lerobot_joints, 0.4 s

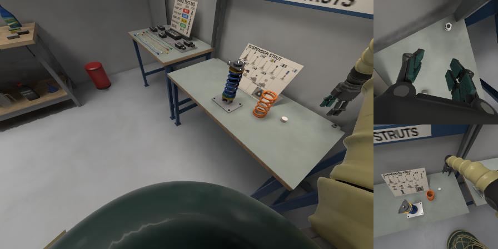R joints 125 22 -37 72 18 -50 45, 730 -782 126, -2 -11 -99, -100 7 1, 62. Torso joints 537. Base. Camera 127 3 660, 63 4 -77, 6 -100 0
{"j1.pos": 124.7, "j2.pos": 21.8, "j3.pos": -37.4, "j4.pos": 72.3, "j5.pos": 17.8, "j6.pos": -49.7, "j7.pos": 44.6, "grip.pos": 55, "t1.pos": 536.9, "forward.pos": 0.0, "left.pos": 0.0, "turn_left.pos": 0.0}

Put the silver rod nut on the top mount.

{"j1.pos": 117.7, "j2.pos": 25.9, "j3.pos": -38.3, "j4.pos": 65.7, "j5.pos": 21.2, "j6.pos": -50.3, "j7.pos": 53.0, "grip.pos": 55, "t1.pos": 536.9, "forward.pos": 0.0, "left.pos": 0.0, "turn_left.pos": 0.0}
